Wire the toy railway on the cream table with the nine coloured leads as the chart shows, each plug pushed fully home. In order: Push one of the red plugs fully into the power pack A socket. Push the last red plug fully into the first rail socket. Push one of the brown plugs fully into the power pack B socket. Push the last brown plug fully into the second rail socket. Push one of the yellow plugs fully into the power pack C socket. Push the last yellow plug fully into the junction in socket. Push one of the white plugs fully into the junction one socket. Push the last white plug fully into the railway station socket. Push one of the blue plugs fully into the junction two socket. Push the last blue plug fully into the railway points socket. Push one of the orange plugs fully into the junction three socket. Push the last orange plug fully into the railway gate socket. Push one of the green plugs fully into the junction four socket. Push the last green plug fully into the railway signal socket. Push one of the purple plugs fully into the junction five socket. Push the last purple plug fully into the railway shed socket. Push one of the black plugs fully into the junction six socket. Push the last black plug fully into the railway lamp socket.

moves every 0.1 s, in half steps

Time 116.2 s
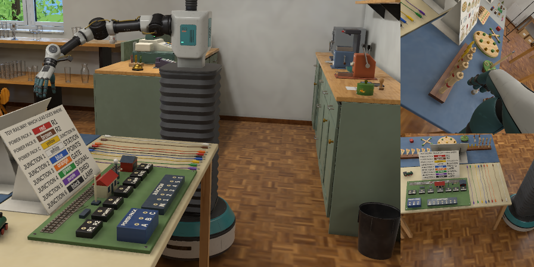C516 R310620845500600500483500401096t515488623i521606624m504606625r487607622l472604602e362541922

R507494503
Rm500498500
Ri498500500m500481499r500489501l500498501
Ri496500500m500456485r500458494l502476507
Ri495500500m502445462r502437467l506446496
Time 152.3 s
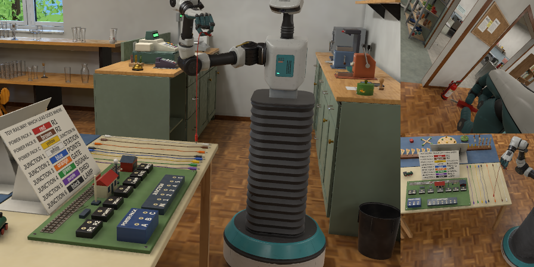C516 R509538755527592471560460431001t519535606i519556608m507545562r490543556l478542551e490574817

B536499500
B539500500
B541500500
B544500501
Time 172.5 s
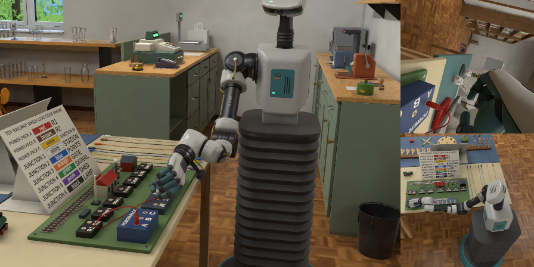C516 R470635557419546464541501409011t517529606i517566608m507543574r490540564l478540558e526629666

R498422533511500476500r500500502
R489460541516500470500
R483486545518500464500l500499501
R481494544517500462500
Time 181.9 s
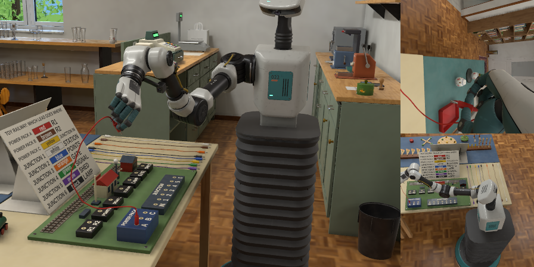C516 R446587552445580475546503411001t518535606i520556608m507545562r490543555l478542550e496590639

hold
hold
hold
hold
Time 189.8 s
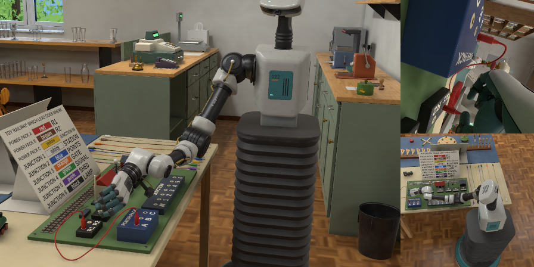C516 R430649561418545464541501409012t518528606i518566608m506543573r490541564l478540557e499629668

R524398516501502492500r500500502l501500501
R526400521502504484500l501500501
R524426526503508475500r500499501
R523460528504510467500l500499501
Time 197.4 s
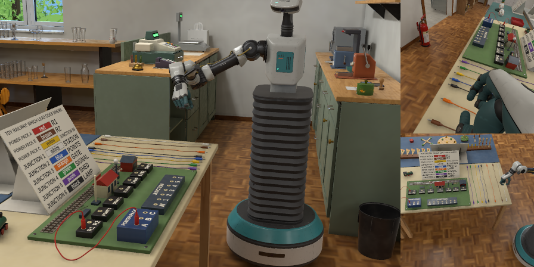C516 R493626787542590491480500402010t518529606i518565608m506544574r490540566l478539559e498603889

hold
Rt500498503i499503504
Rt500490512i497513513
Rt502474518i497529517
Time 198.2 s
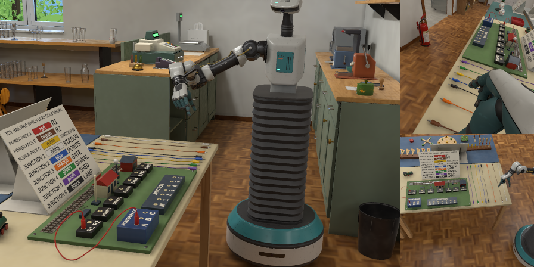C516 R493626786542590491480500402067t517491624i515602625m506544574r490540566l478539559e498603889

hold
hold
R506502502t500501500i499500500
R508510501t500504501i500499500
R513518499t500509502i500495501m500500499r500500499l501500499
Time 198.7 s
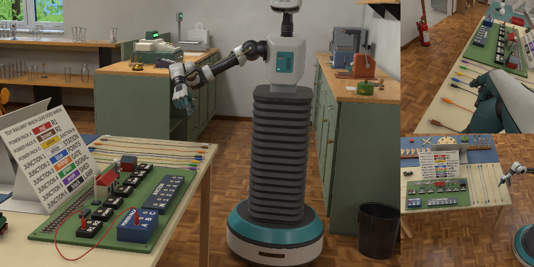C516 R493627786542590491480500402069t516490623i515604624m506544574r490540566l478539559e498604889

R515522499t499507501i500496501m500499500r500501500l501500500
R515524499i500495502m500499500
R515526499t500505501i500492502m500500498r500500498l500500499
R518526498t500503500i500495500m500501500r500500501l500500501
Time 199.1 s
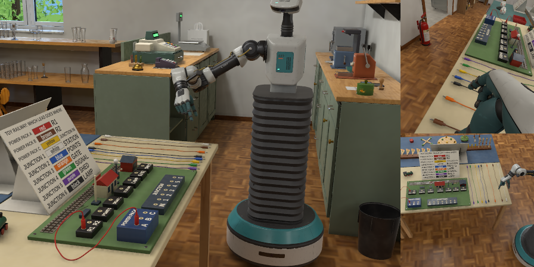C516 R496633786542590491480500402058t515498625i515597626m506543574r490541565l479539559e501608890

R518528498t500503500i500493499r500500501l500500501
R518526498t500501499i500500499r500500501l500500501
R515526499t500507499i500498499
R517526500t500503500i500496500
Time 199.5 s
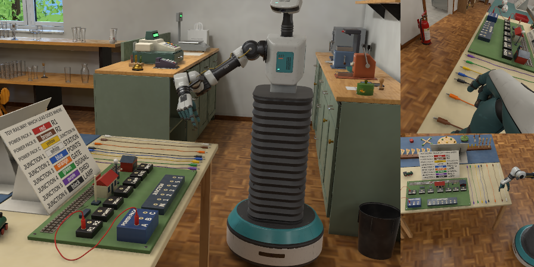C516 R499639785542590491481500402051t515502624i515592626m506544574r490540566l479539560e504613889

R515526499t500505500i500490500
R518526498499500502500t500505500i500495500
R516526498t500510500i500496500
R518528498t500504500i500495500
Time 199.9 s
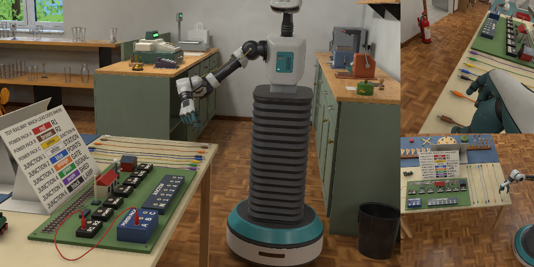C516 R502645785542590491481500402040t515510624i515584625m506544574r490540566l479539560e507617889

R515528499t500508500
R517526500t500503500i500495500
R517526500t500508500i500495500
R517526500t500504500i500495500
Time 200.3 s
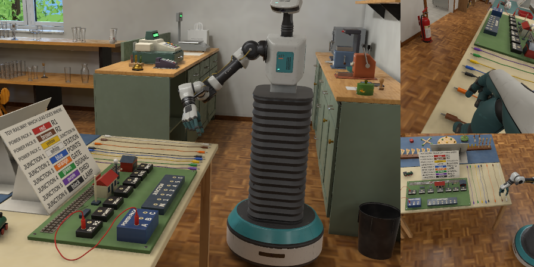C516 R504651784542590491481500402030t515516625i515578626m506544574r490540566l479539560e511621889

R516526498t500508500i500490500
R516526498t500503500i500495500
R515528499t500504500i500494500
R513536501502498501500t500504500i500495500
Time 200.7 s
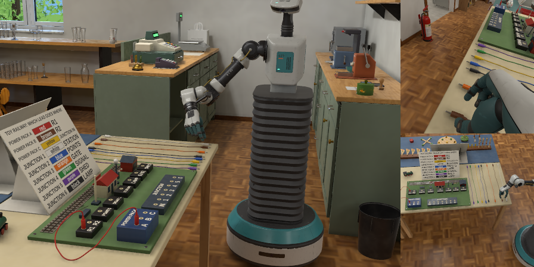C516 R507657784542590491481500402020t515522625i515570626m506544574r490540566l479539560e515626888

R511542500t500505500
R506540500499500502500t500505500
R504532501t500504499i500495499
R504518501t500501500i500499500
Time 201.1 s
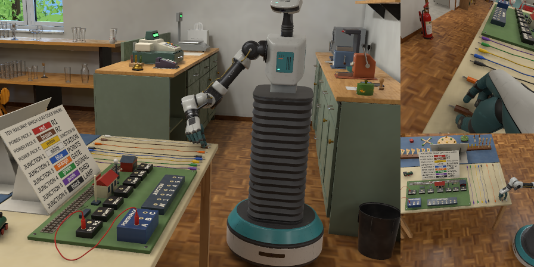C516 R508666784542591492481500402012t515528624i516565626m506544574r490540566l479539560e519629887

R502504501500500500500t500501500
hold
Rt499500500
Rt499504500i500494500
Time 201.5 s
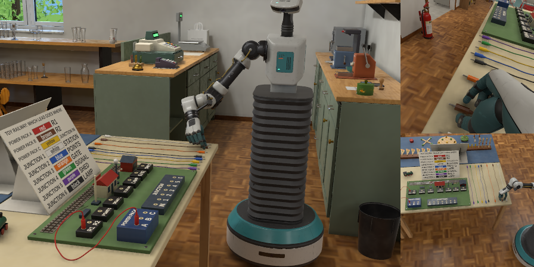C516 R508666784542591492481500402011t516529624i516565626m506544574r490540566l479539560e520629887

hold
Rt499505500i500494500
Rt499505500i501493500
Rt499506500i501494500
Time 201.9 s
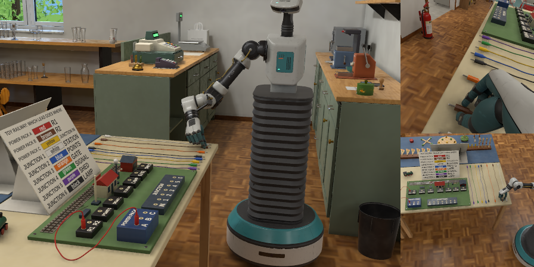C516 R508666784542591492481500402004t516532625i516557626m506544574r490540566l479539560e520629887

Rt499506499i501493499
R502498501t498504499i500496499
Rt499508497i501493497m500500499r500500498l500500499
Rt499509497i501491497m500500497r500500497l501500497
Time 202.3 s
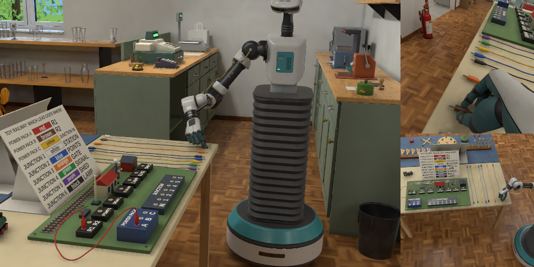C516 R508666784542591492481500402002t516533625i516555626m506544574r490540565l478539559e520629887

Rt500510497r500500497
Rm500500497r500500497l501501497
Rm500500497r500500497
Rm500500497r500500497l500500498
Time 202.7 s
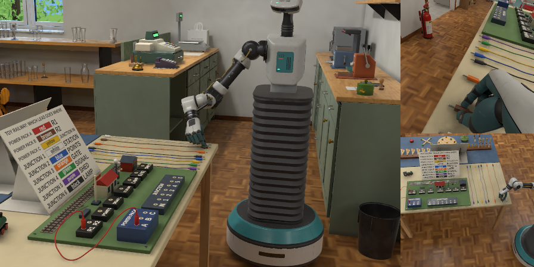C516 R508666784542591492481500402001t516534625i516555626m506544569r490540561l479540556e520629887

R506498500m500500497r500500497l500500498
R525496497
R543496493i502491497m500500497r500501498l500501498
R555496491
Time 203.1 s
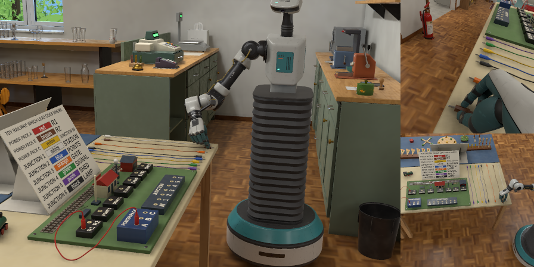C516 R514666783542591492481500402001t516534625i516555626m506544566r490541559l479540553e522631886

R549496491t500507499i501493498r500502499l500501499
R532496495t500506499i500494498m500500501r500501500l500500501
Rr500500501
Rm500500502r500500502
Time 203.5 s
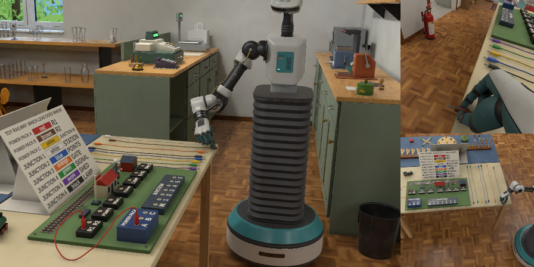C516 R519666782542591492481500402001t516534625i516555626m506544566r490541559l478541554e527634885

Rt501506498l501500501
Rt501505499i501495499
R502496501t500502500i500498500r500500499l500500499
R500494500t500499500i500501500m500500499l499500499
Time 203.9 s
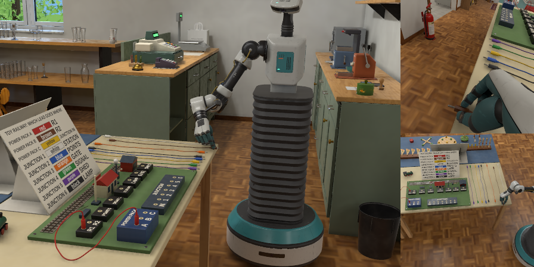C516 R519666782542591492481500402002t516533625i516556627m506544567r490542559l479541554e527634885

Rt500497500i500503500
R502494501t500495500i499506500
R502480501t500495499i499512499m500499503r500499503l500500502
R497464501t499499499i498511500m500499505r500499504
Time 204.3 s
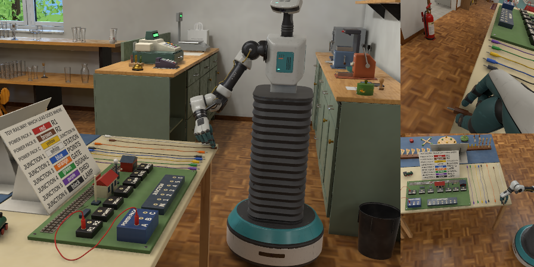C516 R518664781542591492481500402009t516528625i515561627m506543568r490541560l478540554e526634885

R482450497i499506498m500500502r500499504
R466446493i500502499m500500502r500500504l501500502
R454448491m500500502r500500502
R452456490m500499503r500500502
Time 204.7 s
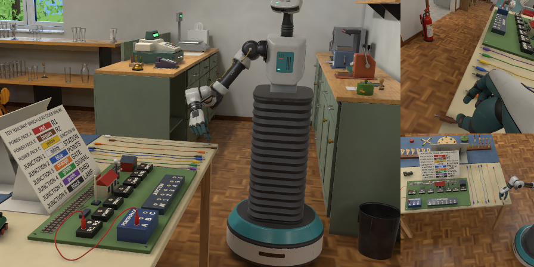C516 R511654780542591492481500402010t515529624i515564625m506543572r490540565l478540557e520629883

R460464493m500500502l500500502
R472474496m500500502
R485484499
Rl501499502
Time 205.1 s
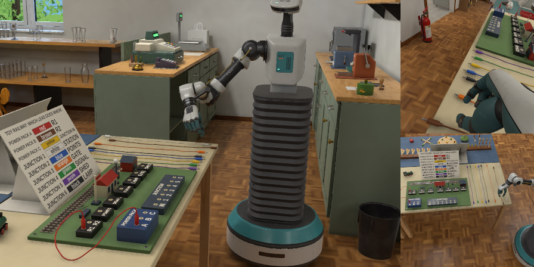C516 R505650779542591492481500402010t515529624i515565625m506543574r490540565l478540558e515624881

hold
Rl500499501
hold
Rt500496501i499506501
Rt500483502i499519502
Rt500469501i499531501
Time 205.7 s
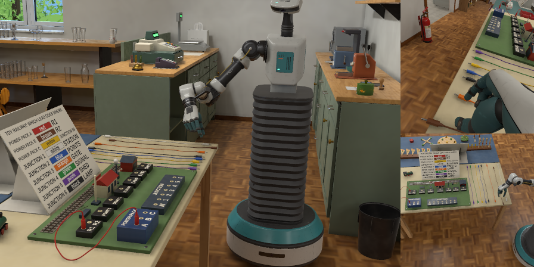C516 R505650779542591492481500402027t515519626i514578627m506543574r491540566l478539560e515624881

Rt500466498i500530498
Rt500475497i501521496
hold
hold
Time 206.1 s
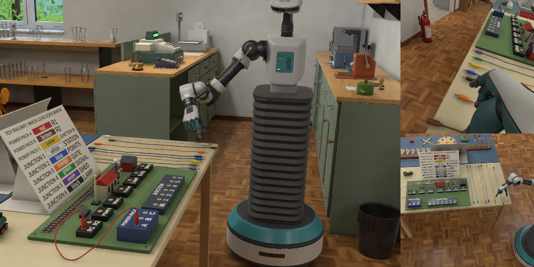C516 R506651779542591492481500402070t515489623i515605624m506543574r491540566l478539560e515624881

hold
hold
R504498501t500501501i500499501
R508500501t500505501i500495501
R512504502t500509502i500496501m500500499l501500499
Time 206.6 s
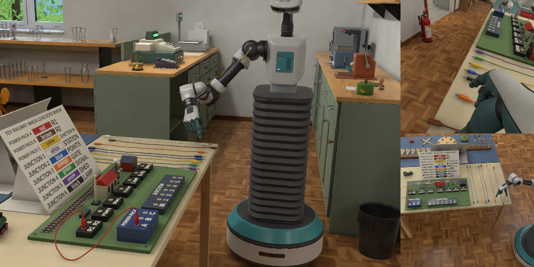C516 R506651779542591492481500402067t514490623i515601625m506543574r491540566l478539560e515625881

R514506503500498500500t501504501i500494501m500501500l501500500
R513508505t501504501
R513510505502498501500t500502500i500494500m500500501
R515510506i500496500
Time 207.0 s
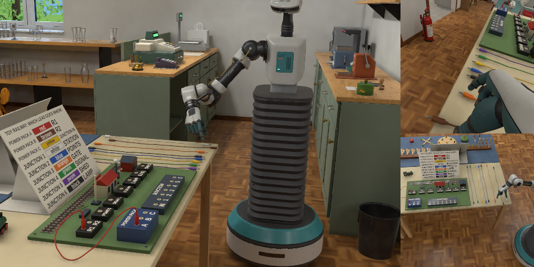C516 R509653780542591493482501402059t515496625i515595625m506544574r491540566l479539560e517626882

R516510504500498500500t500507500i500495500
R516508504t500507499i500495499
R514508503500498500500t500505498i500495497
R514508503t500505496i500495493
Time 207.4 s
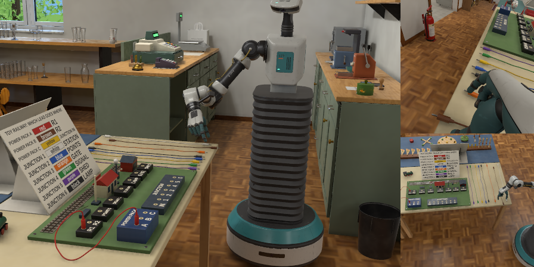C516 R511656780542591493483500401047t515504624i515588623m506543575r491540566l479539560e519628882

R514508503500498500500t500504494i500496492
R516508504t500504493i500496492
R516510504500498500500t500505491i500496492
R515510506499498502500t500505491i500495493
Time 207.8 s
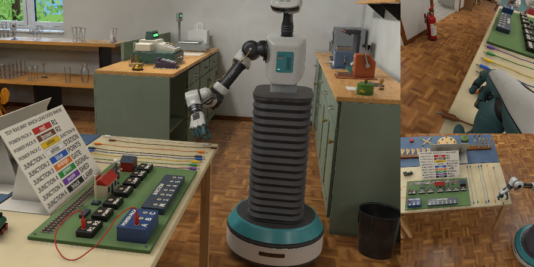C516 R514659781542591494485501401037t515511615i516581612m506543575r491540566l479539560e521629883

R515508506499498502500t501509490i501495494
R514508503500498500500t501505494i501495497
R514508503500498500500t501508496i501496498
R514510503500498500500i500495500
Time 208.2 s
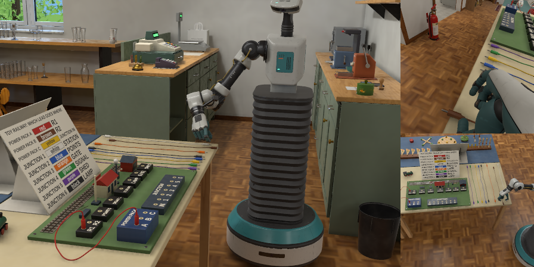C516 R516661781542591494486500401027t516518607i516576608m506543575r491540566l479539560e522631883

R516508504500498500500i500495500
R516510504500498500500t500502500i500495500
R513510505t501507500i501495500
R511520504500498500500t501507500i501495500
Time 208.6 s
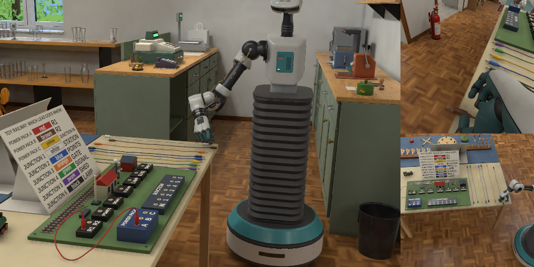C516 R519664782542591495487500401016t517525606i517569608m506543575r491540566l479539560e525633884

R509530504t500502500i500495500
R506536502t500500501i500497500
R504532501t500501500i500498500
R504520501
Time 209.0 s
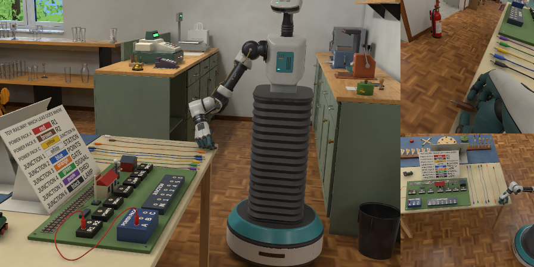C516 R519670782542591495488501401012t517527607i517565608m506543575r491540566l479539560e528635884

Rt500501499i500497499m500500499l500500499
Rt500503499i501495498m500500497r500500497l500500497
hold
Rt500503499i501496499m500500497r500500497l501500497
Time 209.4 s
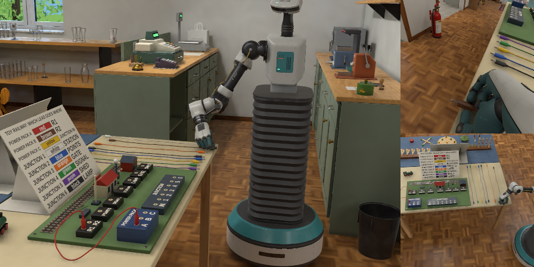C516 R520671782542591495488500401007t518530605i518561606m506543572r491540563l479539557e528635884

Rt500503500i500497500m500500497r499500497l501500498
R502496501i500497500m500500497l500500498
R502496501t500503500i500497500m500500497r500500497l500500498
Ri501497500m500500497r500501497l500500498
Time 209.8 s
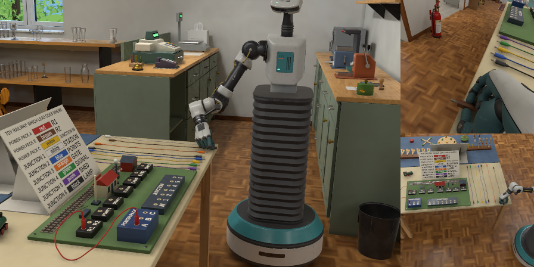C516 R520671782542591495488500401002t518533605i519557606m507543568r490540560l479539554e528635884

Rt500503499i500496499m500500497l500501498
Rt500503499m500500497r500501498l500501498
Ri500496499m500500497r500501498
R502482501t500505498i501494498m500501498l500501499
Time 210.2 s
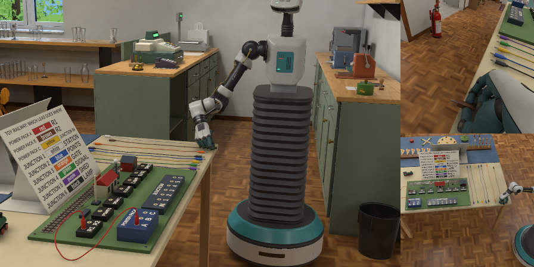C516 R520671782542591495488500401000t518535605i519557607m507543564r490541557l479540552e528635884

R502458501t500506498r499501499
R495428502497494503500i501493497m500501499r499501499l500501499
R485404505492488505500t501507497i502492496r500502499
R476390508486482508500t501508497
